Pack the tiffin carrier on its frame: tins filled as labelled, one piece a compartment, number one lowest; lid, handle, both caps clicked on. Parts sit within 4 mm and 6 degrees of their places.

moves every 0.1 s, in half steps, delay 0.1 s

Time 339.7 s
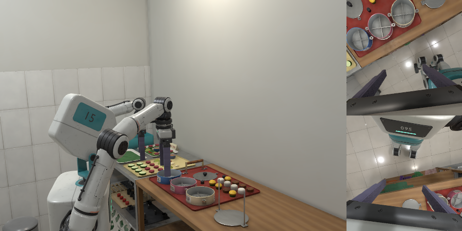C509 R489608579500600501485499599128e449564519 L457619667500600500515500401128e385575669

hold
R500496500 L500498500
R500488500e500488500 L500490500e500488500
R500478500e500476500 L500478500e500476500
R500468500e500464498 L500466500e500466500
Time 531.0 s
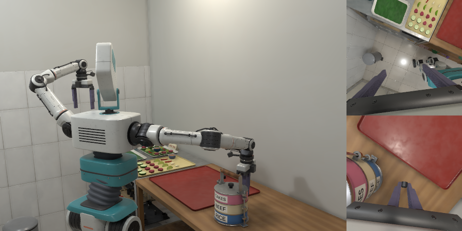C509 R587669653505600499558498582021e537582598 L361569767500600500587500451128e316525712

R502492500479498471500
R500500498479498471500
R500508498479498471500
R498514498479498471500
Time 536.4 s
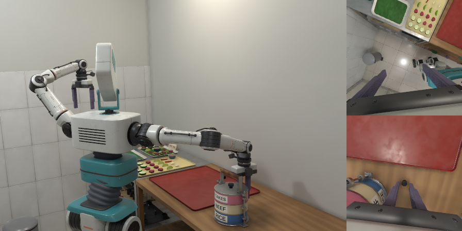C509 R585675651500600500588500547034e538583598 L361569767500600500587500451128e316525712

R500526500
R500512500
hold
hold
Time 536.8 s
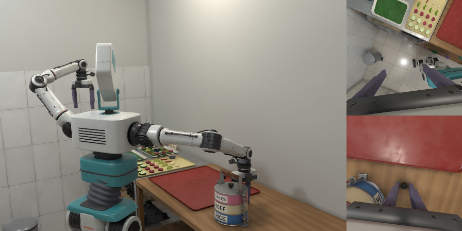C509 R585681651500600500588500547034e538585600 L361569767500600500587500451128e316525712

R500500500500500500467
hold
hold
hold
hold
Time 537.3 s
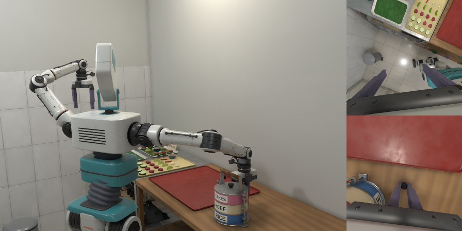C509 R585681651500600500588500547021e538585600 L361569767500600500587500451128e316525712

hold
R500496500
R500480500
R498460500
R489438495
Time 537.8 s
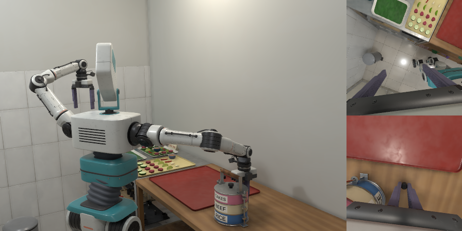C509 R585678651500600500588500547021e538585599 L361569767500600500587500451128e316525712

R479422490
R465416486500498500500
R452418482
R444420481500498502500
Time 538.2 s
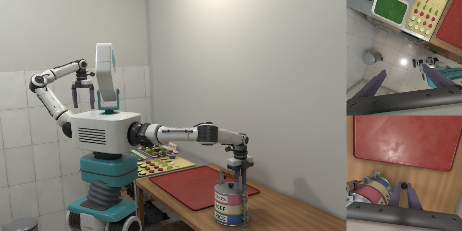C509 R579661649501600500588499548021e534576593 L361569767500600500587500451128e316525712

R440424483e460460459
R435428484500498502500e458464461
R433430486
R436434482500498502500
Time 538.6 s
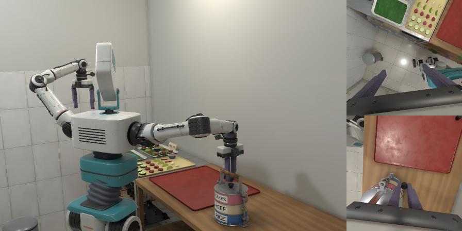C509 R564643645501600500587499549021e523563583 L361569767500600500587500451128e316525712

R440440475
R453450470
R467462470500498502500
R481478476
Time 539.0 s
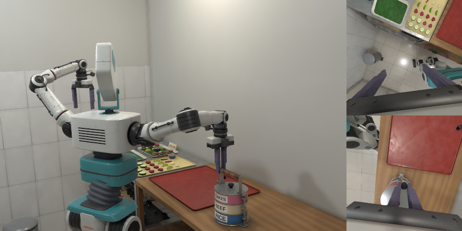C509 R553631639501600500586499550021e512557576 L361569767500600500587500451128e316525712

R490488481
R495496489
hold
hold
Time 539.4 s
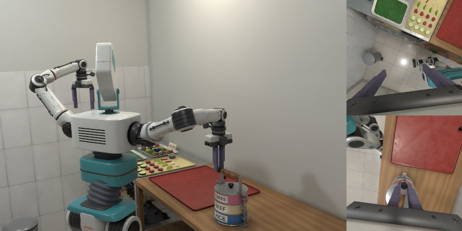C509 R551630636500600500586500551021e509556574 L361569767500600500587500451128e316525712

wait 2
Re503516494
Re509536491
Re513550489
Re513550491
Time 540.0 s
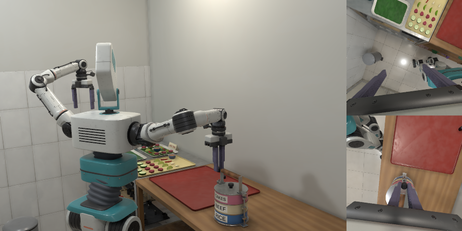C509 R552630636500600500586500551021e511562573 L361569767500600500587500451128e316525712

Re515550496
Re513550495
Re512544499
Re512542501
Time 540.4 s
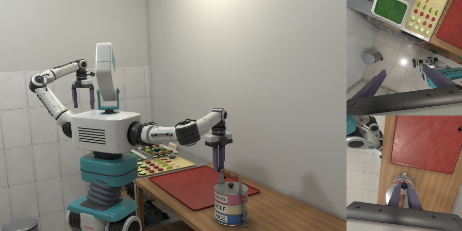C509 R552630636500600500586500550021e513571572 L361569767500600500587500451128e316525712

Re512540503
Re512544503
Re511542505
hold
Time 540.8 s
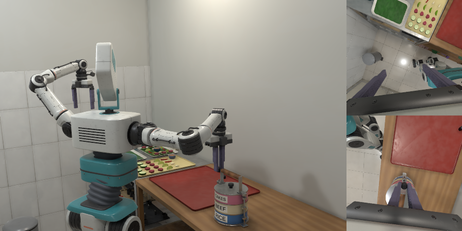C509 R551630636500600500586500550021e515580572 L361569767500600500587500451128e316525712

hold
R500498500
hold
hold
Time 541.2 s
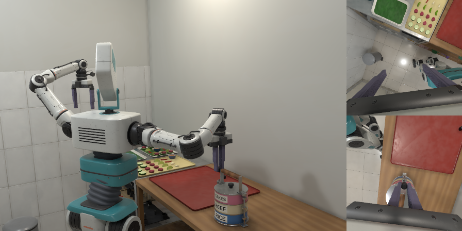C509 R551630636500600500586500550021e516583573 L361569767500600500587500451128e316525712

R500518502
R500534504e491486493
R500538502
R500534500
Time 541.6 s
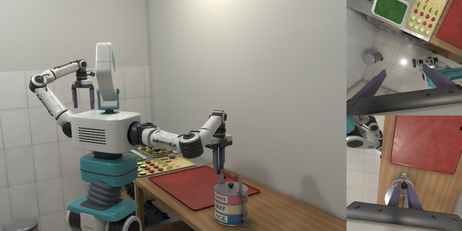C509 R551634637500600500586500550021e516581573 L361569767500600500587500451128e316525712

R500526500
R500518500
R498514500
R500514500
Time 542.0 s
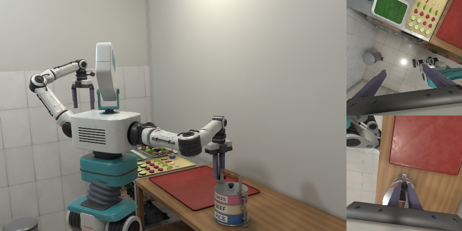C509 R552640637500600500586500550021e515580572 L361569767500600500587500451128e316525712

R500514502
R498516502
R498514502
R500520502
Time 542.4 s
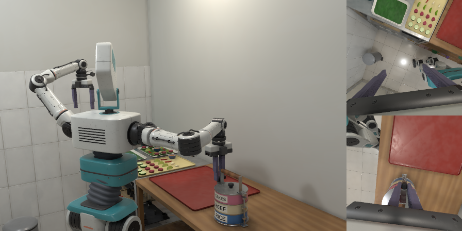C509 R552642636500600500586500550021e514580572 L361569767500600500587500451128e316525712

R500526502
R498530502
R498528504
hold
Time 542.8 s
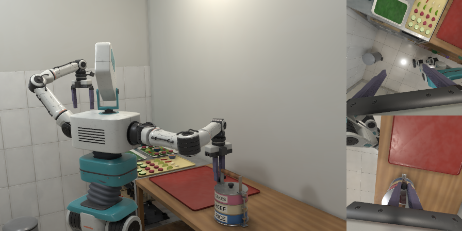C509 R552643636501600500586499550022e514580571 L360569767500600500587500451128e316525712

hold
hold
R498516502
R498508502
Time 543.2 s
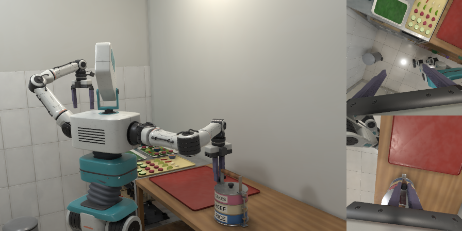C509 R552643636501600500586499550021e514580571 L361569767500600500587500451128e316525712

R498502502
R498498502
hold
hold
hold
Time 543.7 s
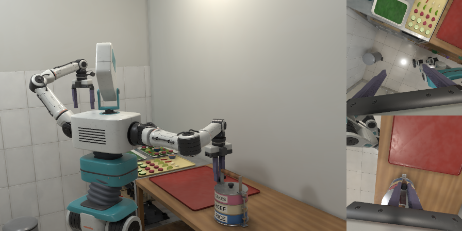C509 R552643636501600500586499550021e514580571 L361569767500600500587500451128e316525712

R498498502500500502512
hold
hold
R500498502
hold
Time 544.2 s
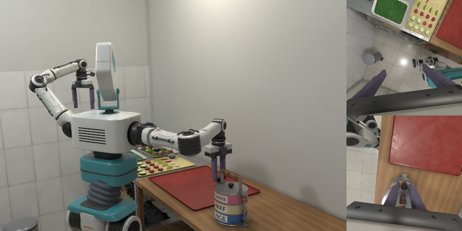C509 R551642637500600500586500550033e514580572 L361569767500600500587500451128e316525712

hold
R500488500
R500466500
R500446500
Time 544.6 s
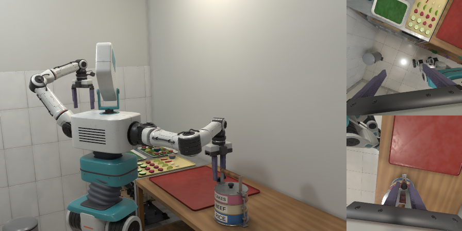C509 R551640637500600500586500550033e515580572 L361569767500600500587500451128e316525712

R500434500
R504444521502504500500e522490519
R510470555502510500500
R515496578502520500500
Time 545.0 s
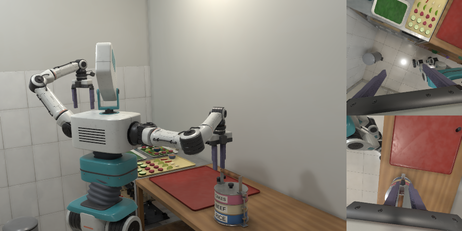C509 R552628640500600501588499548033e517579574 L361569767500600500587500451128e316525712

R518512587502530498500
R518520587504536498500
R518524587504538498500
R518526587504538496500
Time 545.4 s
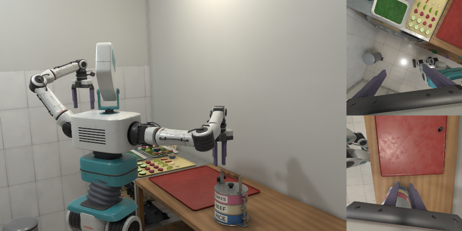C509 R556631659501600503596499527033e529579586 L361569767500600500587500451128e316525712

R518528587506536497500
R518528585506536499500
R517530582506538499500
R517530582506538497500
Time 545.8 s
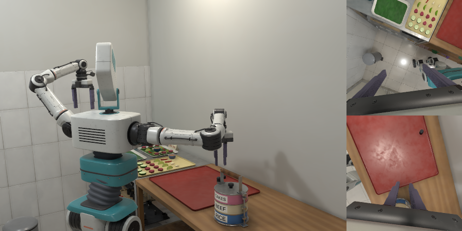C509 R560637678503600506600497499033e539583601 L361569767500600500587500451128e316525712

R517530582504538496500
R519530583504536496500
R519532583506536499500
R519534583506538499500e512514570
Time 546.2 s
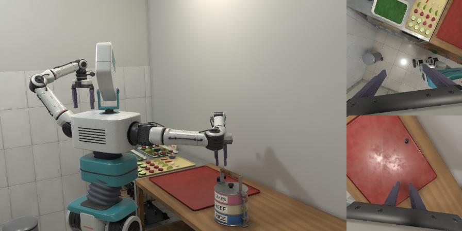C509 R563644696506600507595496471033e544587616 L361569767500600500587500451128e316525712

R517534582506538497500
R517532582506536497500
R517534580504536496500
R519534581504538496500
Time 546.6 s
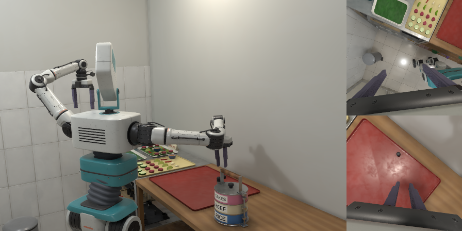C509 R567652717510599509581497442033e546592637 L361569767500600500587500451128e316525712

R519536581506538497500
R519536581506536497500
R519538579506536499500
R518536575504532498500
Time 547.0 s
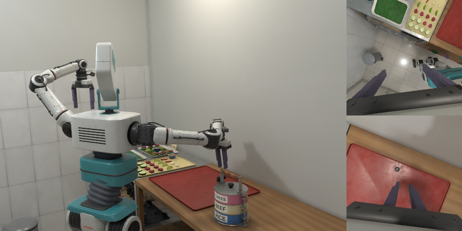C509 R571659732513599509564499423033e544595651 L361569767500600500587500451128e316525712

R514534566504524496500
R512528554502514496500
R508522533502506498500
R506514517
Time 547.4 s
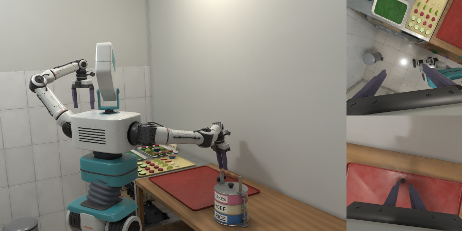C509 R573667746515599509551500414033e536598670 L361569767500600500587500451128e316525712

hold
hold
hold
R500500500
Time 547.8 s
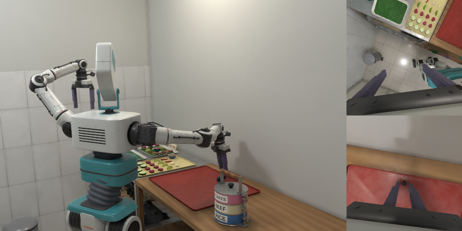C509 R574668746515598509551500414033e536598671 L361569767500600500587500451128e316525712

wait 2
R502514502
R502530502
R502542500
R500546502
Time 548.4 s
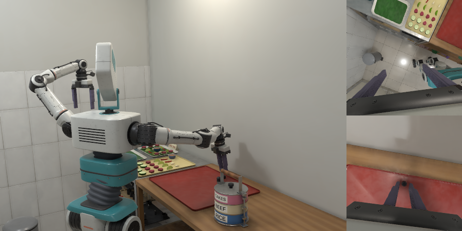C509 R574671746515598509551500414033e535600671 L361569767500600500587500451128e316525712

R500540500
R500526500
R500512500
hold
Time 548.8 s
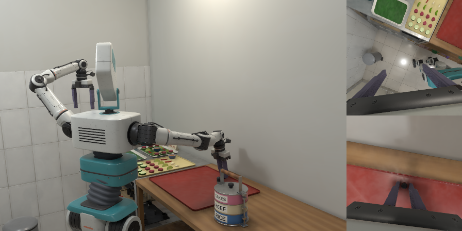C509 R574680747515598509551500414033e533603673 L361569767500600500587500451128e316525712

hold
R500500500500500500467
hold
hold
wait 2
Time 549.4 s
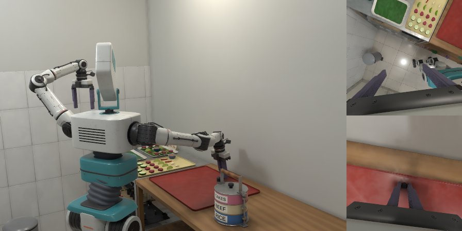C509 R574680747515598509551500414021e533603673 L361569767500600500587500451128e316525712

hold
R500496500
R500480498
R501460492
R500446466500496500500
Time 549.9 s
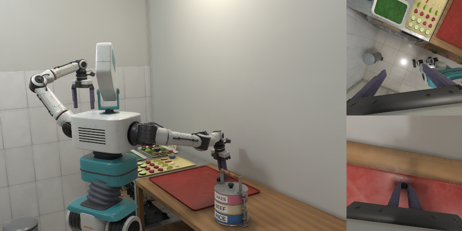C509 R574678746515598509551500414021e534603672 L361569767500600500587500451128e316525712

R501440436500488500500
R502442414500480502500
R501446405498472502500
R499450403498468502500
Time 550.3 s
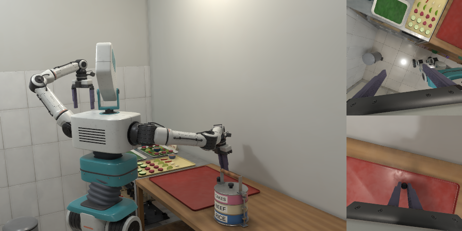C509 R575666734515598511558500419021e542598655 L361569767500600500587500451128e316525712

R499452401500466502500
R502452400500466502500
R502454400498466502500
R500456399498466502500
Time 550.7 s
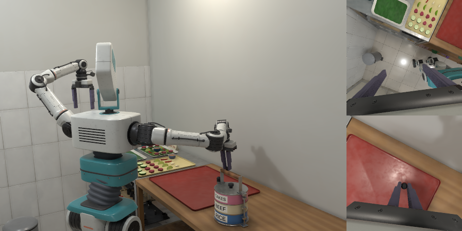C509 R575655713512598515576500435021e546593631 L361569767500600500587500451128e316525712

R500458399498468502500
R502458400500468502500
R502460400500466502500
R502460398500466502500
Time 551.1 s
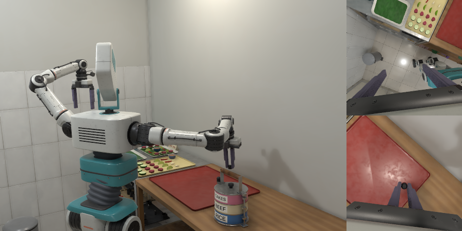C509 R575645691508598516590500456021e543587610 L361569767500600500587500451128e316525712

R500462397498466502500
R500462397498468500500
R500464399500468500500e459480437
R502464398500466502500e458490443
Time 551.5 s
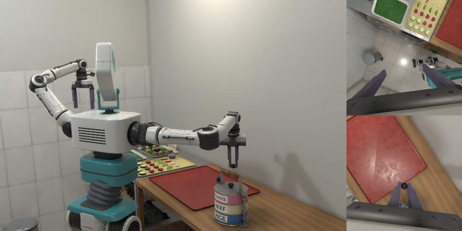C509 R575635666504598518599499483021e532579589 L361569767500600500587500451128e316525712

R502466396498466502500
R500468395498468500500
R500468397500468500500
R502468396500466500500
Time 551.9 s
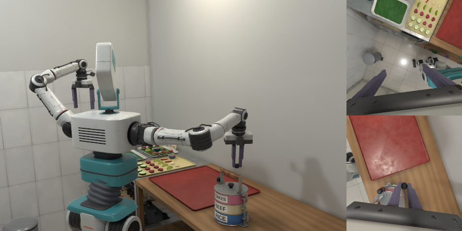C509 R575628643499598518600500508021e522576578 L361569767500600500587500451128e316525712

R502472396498466500500
R500476393498466502500
R501480391498468502500e468470480
R501486391500468500500e466458482
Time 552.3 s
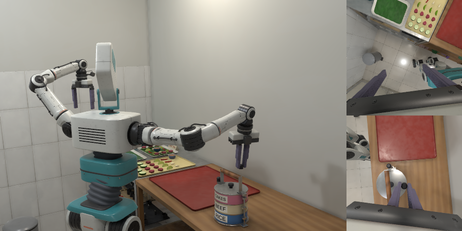C509 R576622623495598517595500530021e517575574 L361569767500600500587500451128e316525712

R500494395500470498500e469460486
R500518409498480498500e477476489
R502542430498488500500e483500490
R503558460
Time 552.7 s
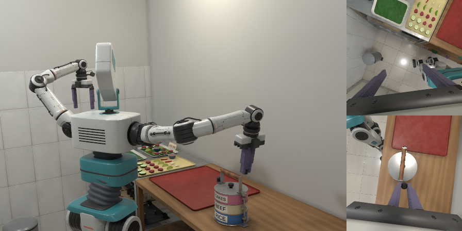C509 R576623598491598516587500550021e509568570 L361569767500600500587500451128e316525712

R501562488
R500550500
R500532502
R500514502
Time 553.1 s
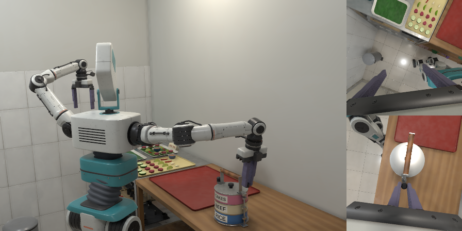C509 R576634595491598515586500551021e509570569 L361569767500600500587500451128e316525712

hold
R500500500
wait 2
R495504511
R488510521
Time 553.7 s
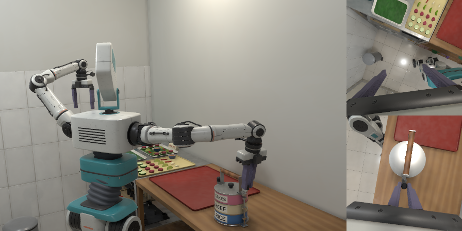C509 R576636595491598515586500551021e509570569 L361569767500600500587500451128e316525712

R490516515
R498518504
R500516500
R500514500
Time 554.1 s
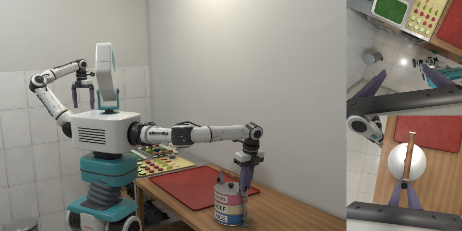C509 R574640598491598515586500551021e508571569 L361569767500600500587500451128e316525712

R500514500
R500514500
R500516500
R500522500
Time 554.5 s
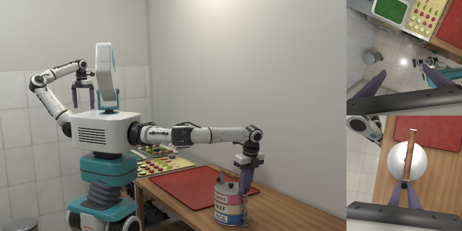C509 R574641598491598516586500551021e508571568 L361569767500600500587500451128e316525712

R502526500
R502532500
hold
hold
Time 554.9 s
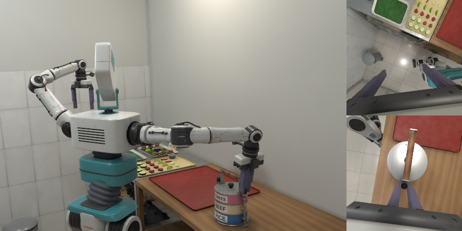C509 R574642598492598516586499551022e508571568 L360570767501600500587499451128e316525712

hold
hold
R502518500
R502508500
R502502500
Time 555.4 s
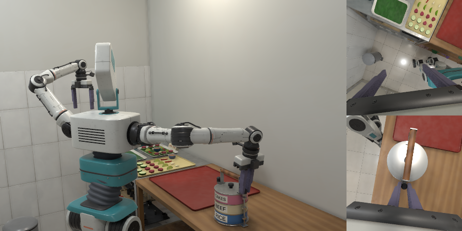C509 R574642598491598516586500551021e508571569 L361569767500600500587500451128e316525712

R502498500
hold
hold
hold
R502498500500500500519
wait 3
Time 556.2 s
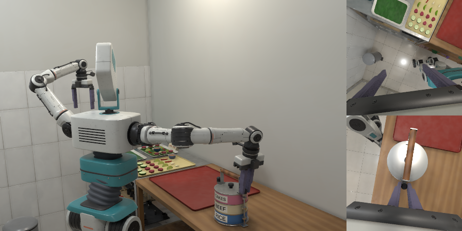C509 R574642598491598516586500551021e508571568 L361569767500600500587500451128e316525712

hold
hold
R500488500e502504500
R500468500
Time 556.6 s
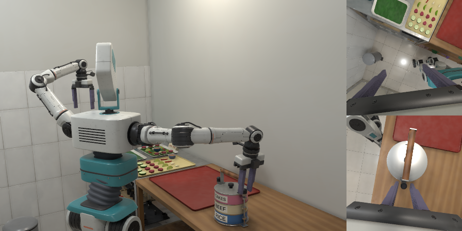C509 R574642598491598516586500551040e508571568 L361569767500600500587500451128e316525712

R496454496
R489450489
R473452475
R449454458
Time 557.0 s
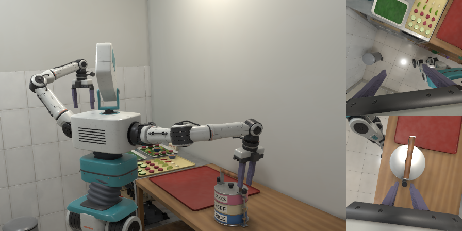C509 R573633597491598516586500551040e507569568 L361569767500600500587500451128e316525712

R431456474
R424458515e438494477
R428464552
R435470571
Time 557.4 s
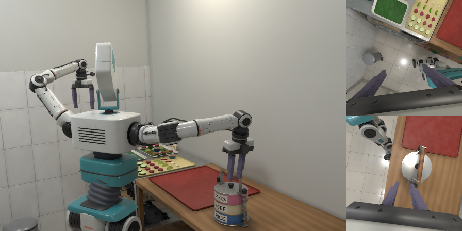C509 R558622595492598515586499551040e491566562 L361569767500600500587500451128e316525712

R440476569
R443482554
R454488535
R465494520
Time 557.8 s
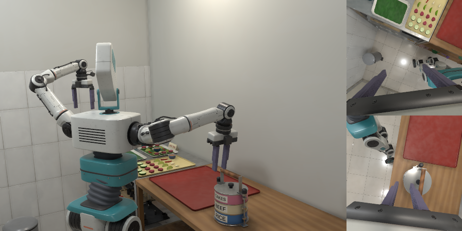C509 R546618607492599515586499551040e487564561 L361569767500600500587500451128e316525712

R481500510
R494502503
hold
R500500500
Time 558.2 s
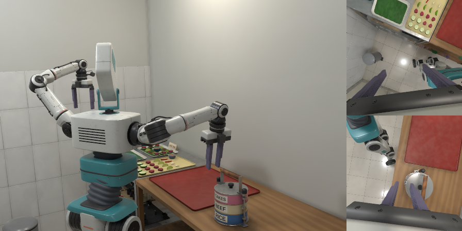C509 R541617609491598515586500551040e484564561 L361569767500600500587500451128e316525712

hold
hold
hold
hold
